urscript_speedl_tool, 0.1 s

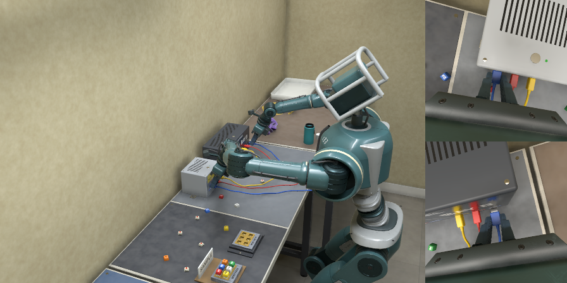R 175 1008 2089, -38 91 18, 43 0 90, 19. L -26 1006 1678, -36 92 16, 42 0 91, 19. Base. Camera 1066, -1 43 90, 100 3 0

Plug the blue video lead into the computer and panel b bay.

speedl(in_tool([0.028, 0.000, 0.003, 0.00, 0.00, 0.00]), a=5) # right
rq_move(255) # right
speedl(in_tool([0.000, 0.000, 0.000, 0.00, 0.00, 0.00]), a=5) # left
rq_move(255) # left
set_base([0.000, 0.000, 0.00])
